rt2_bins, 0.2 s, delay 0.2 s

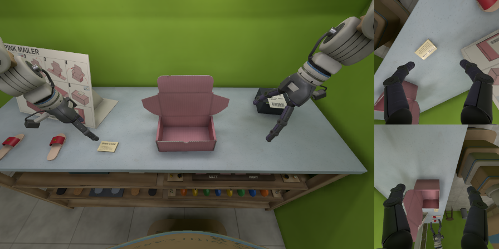R 414 -235 184, 1 35 -94, -100 4 0, 126, tips 0 -75 146, 0 74 147. L 429 351 112, 17 -7 -98, 69 72 7, 96, tips 0 58 146, 0 -55 147. Base. Head 0 50. Camera 100 0 528, 64 0 -77, 0 -100 0

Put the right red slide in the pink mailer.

0 128 128 128 128 128 128 0 128 128 128 128 128 128 124 166 119 117 117 186 100 128 124 128 128 128 128 128 128 128 128 128
